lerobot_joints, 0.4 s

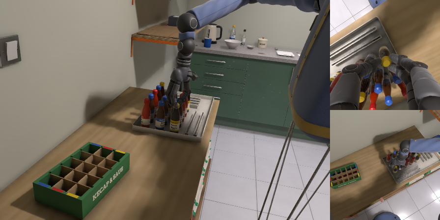R joints 92 62 -115 120 -65 -10 84, 601 -363 160, 4 6 -100, 48 87 8, 17, tips 0 -20 176, 15 20 178, -15 19 178. Torso joints 919. Base. Camera 288 879 663, 26 -88 -39, -95 -31 7
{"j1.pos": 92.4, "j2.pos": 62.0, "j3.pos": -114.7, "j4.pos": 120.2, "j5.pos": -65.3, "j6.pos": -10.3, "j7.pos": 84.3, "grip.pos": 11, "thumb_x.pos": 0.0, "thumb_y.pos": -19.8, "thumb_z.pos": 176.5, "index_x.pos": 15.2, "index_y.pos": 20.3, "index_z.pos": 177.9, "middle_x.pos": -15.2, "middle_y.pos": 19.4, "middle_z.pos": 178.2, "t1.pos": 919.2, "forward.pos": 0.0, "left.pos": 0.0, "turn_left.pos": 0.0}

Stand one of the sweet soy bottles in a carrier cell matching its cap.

{"j1.pos": 93.2, "j2.pos": 62.2, "j3.pos": -114.1, "j4.pos": 120.7, "j5.pos": -66.4, "j6.pos": -9.6, "j7.pos": 84.9, "grip.pos": 0, "thumb_x.pos": 0.0, "thumb_y.pos": 0.5, "thumb_z.pos": 167.6, "index_x.pos": 15.2, "index_y.pos": 2.5, "index_z.pos": 171.4, "middle_x.pos": -15.2, "middle_y.pos": 3.1, "middle_z.pos": 171.5, "t1.pos": 919.3, "forward.pos": 0.0, "left.pos": 0.0, "turn_left.pos": 0.0}
